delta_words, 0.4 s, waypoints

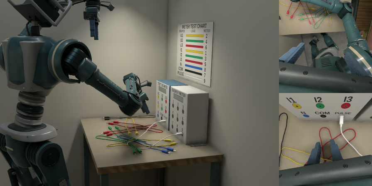R 39 424 1706, 41 88 24, 51 -1 -86, 26. L -210 13 1499, 5 99 -14, 1 -14 -99, 110. Base. Camera 520, 0 19 98, 100 -1 0

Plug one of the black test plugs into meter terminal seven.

R left 76 up 11 away 43 tipnear 1 ccw 43 tipright 2 L right 0 B500500500
